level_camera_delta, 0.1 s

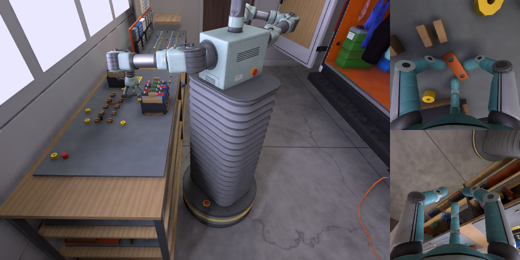R 314 498 1477, 0 100 0, -94 0 -33, 34, tips 0 -25 146, 22 12 147, -22 12 147. L -398 717 1220, -2 100 7, -27 -7 96, 38, tips 0 27 133, 24 -14 132, -24 -14 132. Base. Camera 729, 1 64 77, 100 -1 0

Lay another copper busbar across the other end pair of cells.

R500500500500500500501t500500500i500501500m499500500 L500501500500500500492t500496500i497502500m504502501 B500500500
